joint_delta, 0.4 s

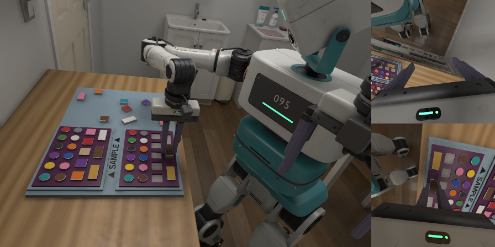R joints 83 48 -73 127 -87 102 15, 348 -176 52, 0 0 -100, 90 -44 0, 23. L joints 146 51 -105 112 133 -104 62, 320 220 264, 0 0 -100, 0 100 0, 128. Torso joints 302. Base. Camera 690 287 562, -53 -62 -58, -82 55 15

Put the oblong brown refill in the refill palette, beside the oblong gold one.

R492497494501491494511492 B500500500
